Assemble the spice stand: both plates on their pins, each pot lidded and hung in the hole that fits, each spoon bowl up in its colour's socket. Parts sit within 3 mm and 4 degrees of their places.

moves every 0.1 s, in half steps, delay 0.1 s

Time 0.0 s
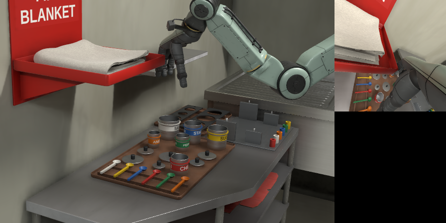C517 R508587622500600500449500586115t519487648i527625649m505626650r484626645e593582612

hold
R510500514502496501500
R526500535504490499500
R541502559507482498500
R553502578511478498500
R560502587511476498500
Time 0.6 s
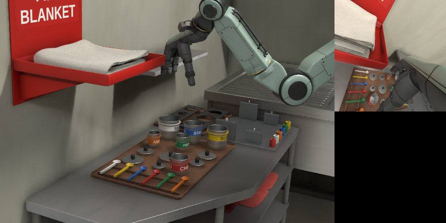C517 R516587634500600506439495579115t519487648i527625649m505626650r484626645e599591618

R562502588511474498500
R560502587511474498500
R560502587511476498500
R560502587514476496500
R560502587514474496500
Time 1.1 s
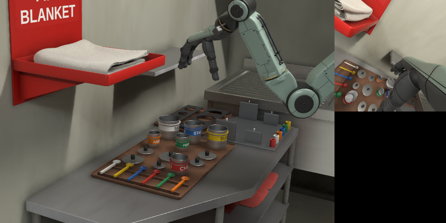C517 R533588659498598517421488560115t519487648i527625649m505626650r484626645e611604632

R560502587511474498500
R562502588511476498500
R562502588511476498500
R562502588511476498500
R560502587511476498500
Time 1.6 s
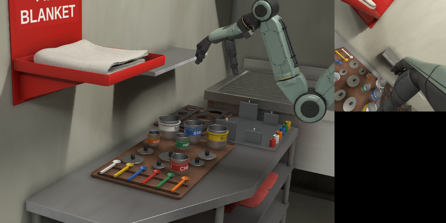C517 R550588684494596528408484537115t519487648i527625649m505626650r484626645e624611647

R560502587511474498500
R562504588511474498500
R562502588511476498500
R562502588511476498500
R562504588511476498500
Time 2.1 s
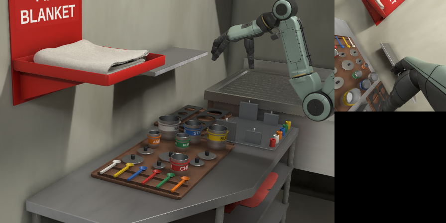C517 R567588709488592537402483510115t519487648i527625649m505626650r484626645e637614663

R562504590511476498500
R562502590511474498500
R562502588511474498500
R562502588511476498500
R562502588511476498500
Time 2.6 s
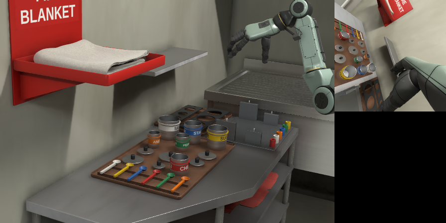C517 R584589735479588543403485483115t519487648i527625649m505626650r484626645e649611677

R562504588511476498500
R562502590513476498500
R562502590513476498500
R562502588511474498500
R562502588511474498500
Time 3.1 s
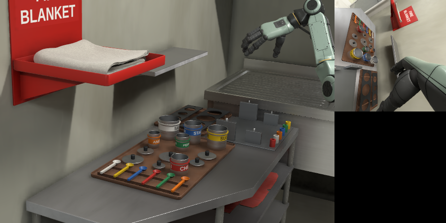C517 R601590760468583546410489458115t519487648i527625649m505626650r484626645e660604692

R562502590511476498500
R562504590511476498500
R560502587513476498500
R558500582513478498500
R551500571511480498500
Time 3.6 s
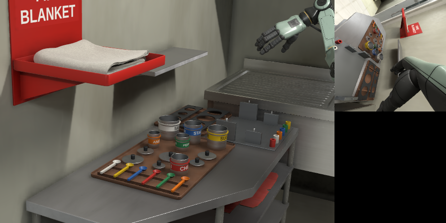C517 R618590784458578546423496436115t519487648i527625649m505626650r484626645e670589709

R541500557510484497500
R527500537505492498500
R510500514503498499500
R501500503
hold
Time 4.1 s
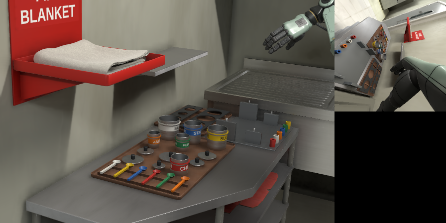C517 R624590793454577545429499430115t519487648i527625649m505626650r484626645e673581715

hold
R484494486500498500500
R465492468500496500500
R445508451502492501500
R431530437502490501500
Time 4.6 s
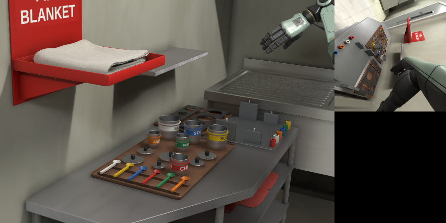C517 R617590787453576545431500427115t519487648i527625649m505626650r484626645e669585712

R426538433501490503500
R426538433501488503500
R429536432501488503500
R427536432499488504500
R426536433499488504500
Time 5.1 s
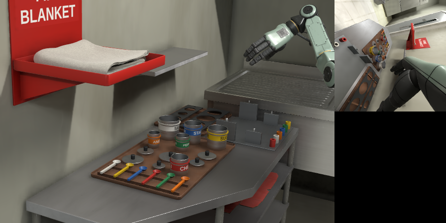C517 R596600768447575540439500421115t519487648i527625649m505626650r484626645e659598699

R426538433501488503500
R426538433501488503500
R429536432501488503500
R429536432501488503500
R428536434501488504500
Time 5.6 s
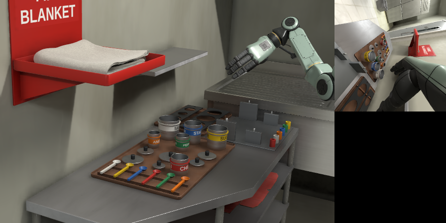C517 R575611748442573535448500415115t519487648i527625649m505626650r484626645e651606687

R426536433501490504500
R429538432501490503500
R429536432501488503500
R428536434501488503500
R428536434501488503500
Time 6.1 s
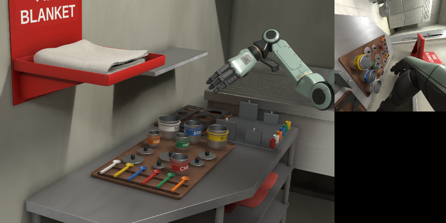C517 R554621729437571530457500410115t519487648i527625649m505626650r484626645e644610676

R426536433499488504500
R426536433501488504500
R429536432501488503500
R429536432501490503500
R428536434501490504500
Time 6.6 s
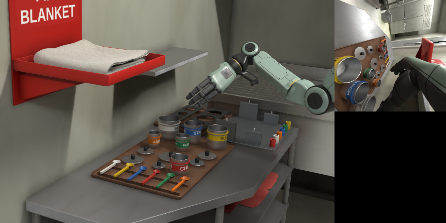C517 R533632710432570523467500406115t519487648i527625649m505626650r484626645e637611669

R428536434501488504500
R431536437501490503500
R445532451501494503500
R463524466499496502500
R483512483
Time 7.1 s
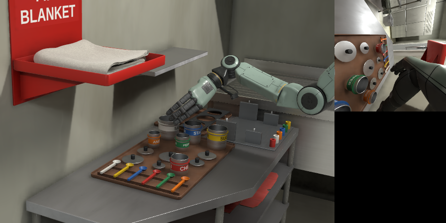C517 R517641695430568519474500403115t519487648i527625649m505626650r484626645e630609664

R495502496
hold
hold
hold
B500500496
B500500490
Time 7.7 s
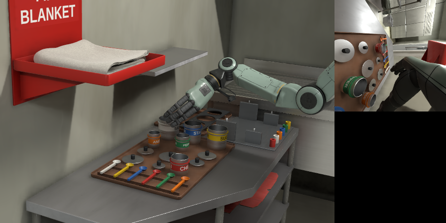C517 R516641694429568518475500403115t519487648i527625649m505626650r484626645e630609664

B500500483
B500500476
R501500503 B500500469
B500500464
B500500458
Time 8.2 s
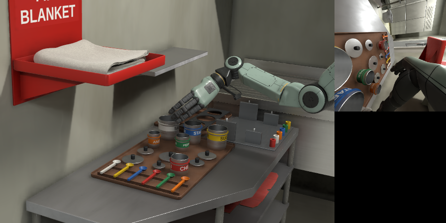C517 R524641709431568525466500406115t519487648i527625649m505626650r484626645e635609670

R502500501 B500500453
B500500448
B500500444
R502498501 B500500441
B500500438
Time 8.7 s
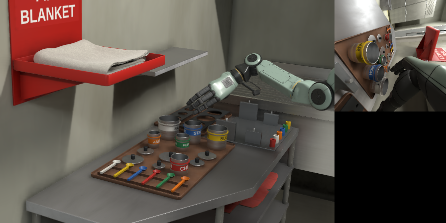C517 R547641740437568538448500414115t519487648i527625649m505626650r484626645e648609679

B500500436
B500500434
R500500500 B500500433
B500500433
B500500435
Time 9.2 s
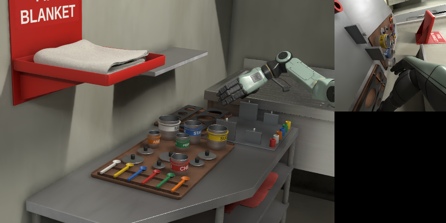C517 R584641771449568552428499430115t519487648i527625649m505626650r484626645e667609687

B500500437
B500500438
B500500441
B500500445
B500500449
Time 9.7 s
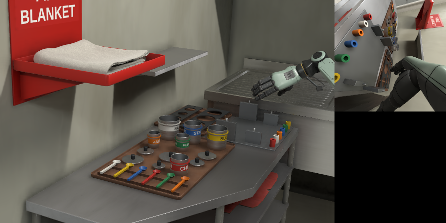C517 R625641791463568563414499449115t519487648i527625649m505626650r484626645e685609689

B500500453
B500500459
R498500499 B500500465
B500500471
B500500478
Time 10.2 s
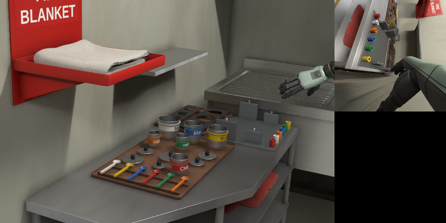C517 R654641798473568568407499464115t519487648i527625649m505626650r484626645e696609689

R498500499 B500500485
R496500499 B500500491
B501500498
B505500508
B512500519
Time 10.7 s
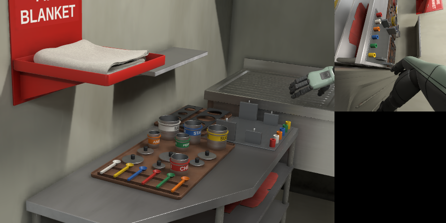C517 R661641800476568569405500468115t519487648i527625649m505626650r484626645e698609689

B519500529
B526501538
R499502504 B531501546
B535502551
R497500501 B539502557
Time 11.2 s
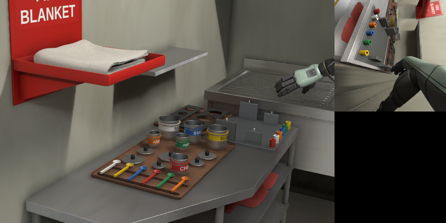C517 R641641807467568565411500455115t519487648i527625649m505626650r484626645e692609704

B541502559
B542502561
B542502561
R499500497 B540502559
B537502555
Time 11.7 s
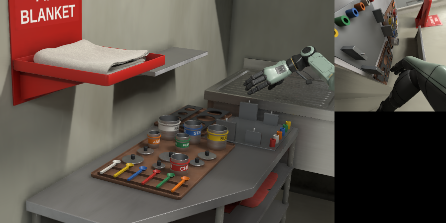C517 R604641813453568556424500436115t519487648i527625649m505626650r484626645e678609724

B534502549
B529502541
R502500501 B523501532
B516501522
R503496499 B509501513
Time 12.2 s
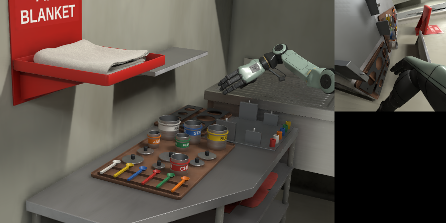C517 R578642812444569547435500424115t519487648i527625649m505626650r484626645e667609735

R503496499
hold
R503498499
hold
hold
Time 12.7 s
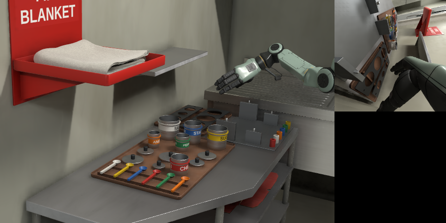C517 R576641811444568546436500423115t519487648i527625649m505626650r484626645e666609736

hold
hold
hold
Ri499500500m500496500
Ri497500500m500472496r500482501
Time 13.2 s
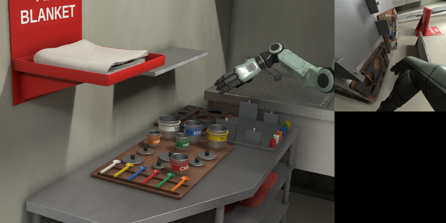C517 R576641811443568546436500423115t519487648i527625649m505626650r484626645e666609736

Ri494500500m501440475r500449490
Ri494500499m502438453r502426457
Rm502460449r503443438
Rm502484469r503475447
Ri499504499m501496489
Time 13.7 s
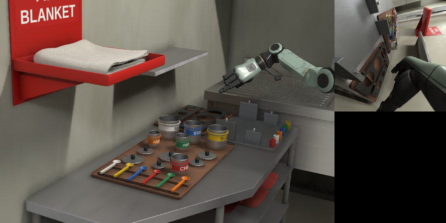C517 R576641811443568546436500423082t520487647i521621650m507556600r486548595e666609736

Rm501498493r500501492
Rt500501500i499500500
R486498497500498500500t500504501
R466496494500496500500
R444506491500494500500
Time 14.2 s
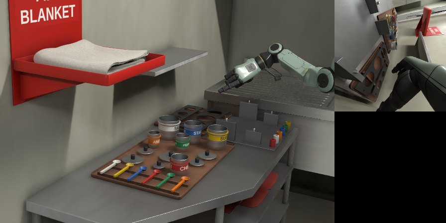C517 R574641811443568546437499422079t520489648i519622649m508553590r486549580e664608737

R431520486500492500500
R425528484500490500500
R427532485500490500500
R443526488502492501500
R460518492502494501500
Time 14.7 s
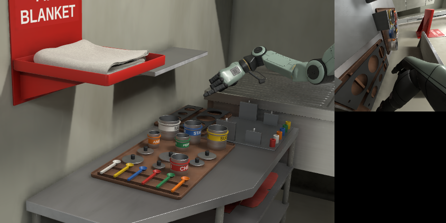C517 R555647807439568541444499417077t520491648i519621650m508553590r486549580e653599742

R480508495500496500500
R494500498
hold
hold
hold
hold
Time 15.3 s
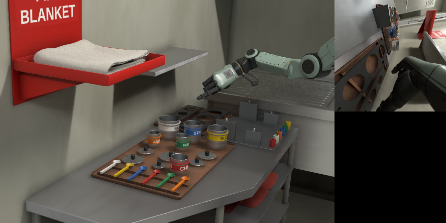C517 R551649806439568540446500416077t520491648i519621650m508553590r486549580e651597743

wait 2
Re500510500
Re501518498
Re501522498
R500498500e500524500
R500498500e500528500
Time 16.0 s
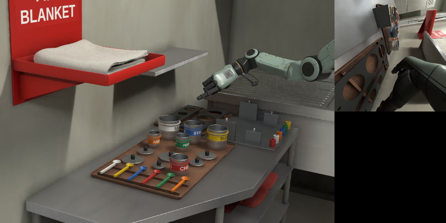C517 R551649806439568540446500416077t520491648i519621650m508553590r486549580e651602743

Re500532500
Re500534500
Re500536500
Re499536502
Re499536502
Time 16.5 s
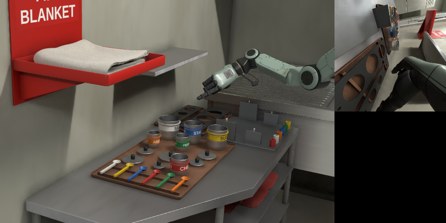C517 R551649806439568540446500416077t520491648i519621650m508553590r486549580e651612743

Re497536503
Re497536503
Re496534505
Re496532505
Re496532505
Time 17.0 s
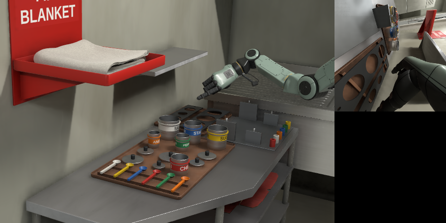C517 R551649806439568540446500416077t520491648i519621650m508553590r486549580e650621743

Re495532507
Re495532507
Re495532507
R500500500e495528507
Re496522505
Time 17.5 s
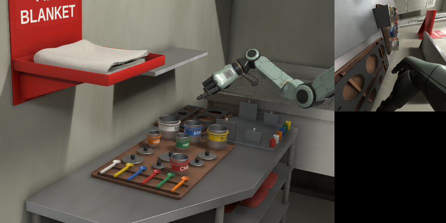C517 R551649806439568540446500416077t520491648i519621650m508553590r486549580e649630745

R500500500e496516505
Re497514503
R500502500
Re499508502
hold
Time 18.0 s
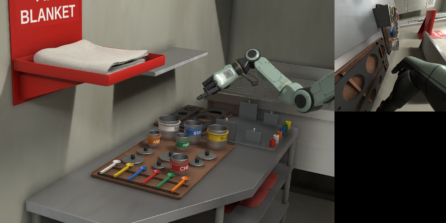C517 R551649806439568540446500416077t520491648i519621650m508553590r486549580e648634746

hold
hold
hold
R482508496500498500500
R462518493500496500500
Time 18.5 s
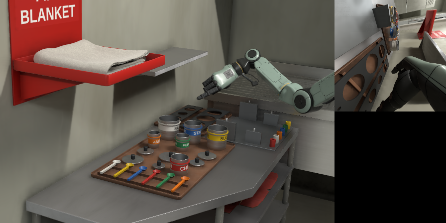C517 R549650806438568539446500416077t520491648i519621650m508553590r486549580e648633746

R442526490500492500500
R431530486500490500500
R431532486502492501500
R434532487502494501500
R448526490500496500500
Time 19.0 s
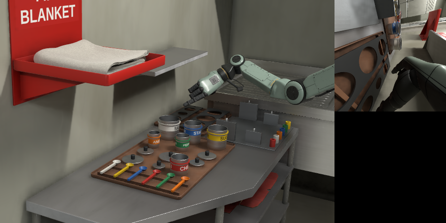C517 R531658802435568535453500412077t520491648i519621650m508553590r486549580e637623748

R462520493500496500500
R479512495
R492504497
hold
hold
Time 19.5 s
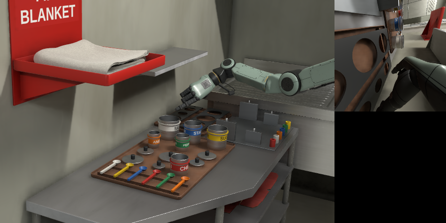C517 R526661801435568533454500411077t520491648i519621650m508553590r486549580e633617749

hold
hold
hold
R499500502
hold
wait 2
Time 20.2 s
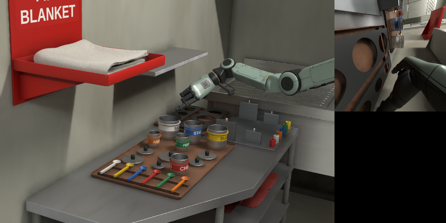C517 R525661801435568533454500411077t520491648i519621650m508553590r486549580e633616749

R502514501
R500528500
R500534500
R500532500
R500528500
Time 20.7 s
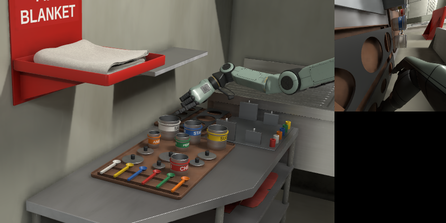C517 R525668802435568533454500411077t520491648i519621650m508553590r486549580e632615750

R500520500
R500510500
hold
hold
Rt500505500i500497500
Rt500506500i500494500
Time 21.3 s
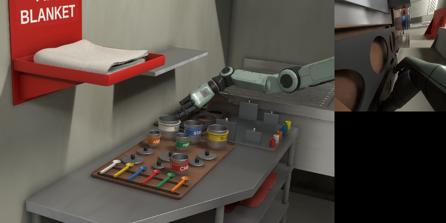C517 R525671802435568533454500411075t520492649i519620650m508553590r486549580e632614750

Ri500491500
Rt500501500i501500500
Rt500508502i501494502m500500499r500500498
Rt500517503i501487503m500499496r500500496
Rt501522502i501478502
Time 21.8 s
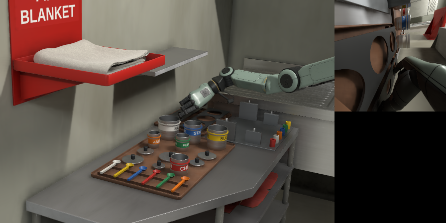C517 R525671802435568533454500411067t520497649i520615651m508552588r486549578e632614750

Rm500500496r500500496
R500494500t501520501m500500496r500500497
R500480500m500500496r500500497
R500466500m500500496r500501497
R502460501m500500496r500501497
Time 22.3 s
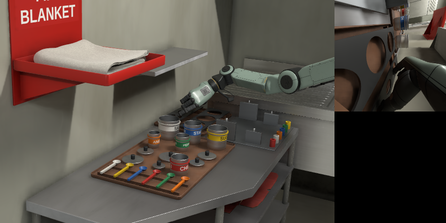C517 R525667802435568534454500411066t520498649i520614651m508552582r486549573e633616750

R502470501
R500486500m500500496r500501497
hold
hold
Rm500502499r500501498
R510496495
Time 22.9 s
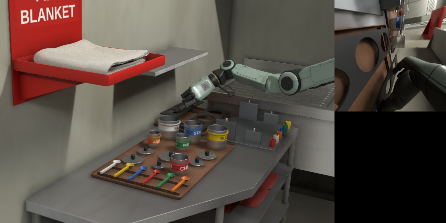C517 R525663802435568533454500411066t520498649i520614651m508552577r486551569e633616749

R527494488
R540492482
R549488477
R557486471500500500500
R561486471
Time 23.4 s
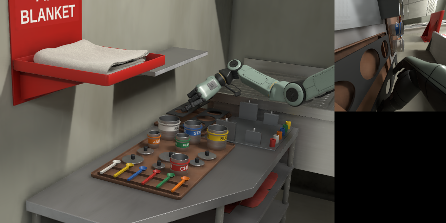C517 R535661797435568534454500411067t520498649i520614651m508554576r486552567e642632743

R569486467
R577484463
R570480457501502498500
R556478450503508497500
R542476443506512496500
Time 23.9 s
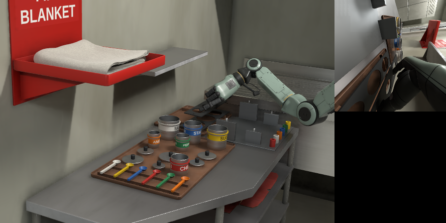C517 R555656787436568536452502412067t520498649i520614651m508554576r486552567e654647732

R522472431509518493500
R505466421512526491500
R497464418511530493500
R497462425510532497500
R500462434504534499500
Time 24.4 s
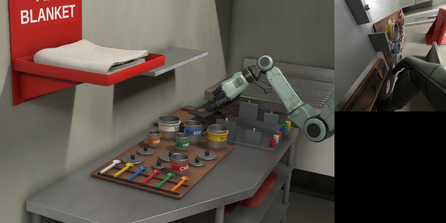C517 R559647767451567556434513426067t520498649i520614651m508554576r486552567e655656716

R500466441501536503500
R495472447499536504500
R490472452498536506500
R486476457498534506500
R482482460495534507500
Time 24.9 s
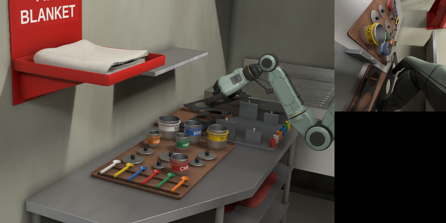C517 R559638753471566569412510454067t520498649i520614651m508554576r486552567e651657704

R474484459495534507500
R468488459495534507500
R458492457495534507500
R452494455496534505500
R446502449499534504500
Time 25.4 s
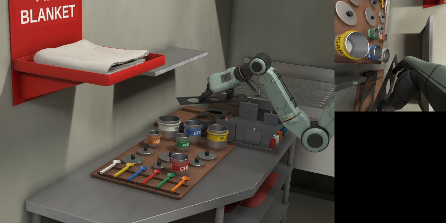C517 R551635741492568572401503486067t520498649i520614651m508554576r486552567e641653694

R442516448501532504500
R458530462502522505500
R483542483
R497532497
R502514501500500500500
